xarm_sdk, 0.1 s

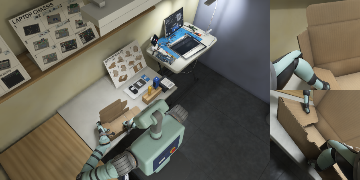R 351 -39 14, -12 0 -99, 99 5 -12, 0, tips 14 26 103, 17 35 103, 4 35 101. L 463 97 82, 35 -61 -71, -93 -16 -32, 81, tips 15 7 102, 18 -87 104, 3 -90 105. Base. Camera -245 435 1597, 43 -40 -81, -68 -74 1
right.set_servo_cartesian([350.7, -39.2, 14.2, -173.4, -0.2, 93.0])
right.set_gripper_position(0)
right.move_thumb(14.2, 26.4, 102.9)
right.move_index(17.0, 35.4, 102.9)
right.move_middle(4.3, 35.2, 100.9)
left.set_servo_cartesian([463.5, 96.9, 81.8, -155.6, -38.4, -96.2])
left.set_gripper_position(850)
left.move_thumb(15.0, 7.2, 102.4)
left.move_index(17.9, -86.7, 104.4)
left.move_middle(3.4, -89.8, 105.3)
base.move(0.0, 0.0, 0.0)

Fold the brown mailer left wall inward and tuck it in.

right.set_servo_cartesian([348.5, -39.5, 3.7, -173.0, 0.0, 93.1])
right.move_thumb(18.1, 61.1, 83.6)
right.move_index(14.3, 14.3, 88.7)
right.move_middle(4.1, 29.0, 97.2)
left.set_servo_cartesian([463.9, 94.9, 80.4, -155.2, -37.8, -97.0])
left.set_gripper_position(704)
left.move_thumb(8.6, 5.9, 102.2)
left.move_index(19.9, -77.7, 106.4)
left.move_middle(3.4, -89.9, 105.3)
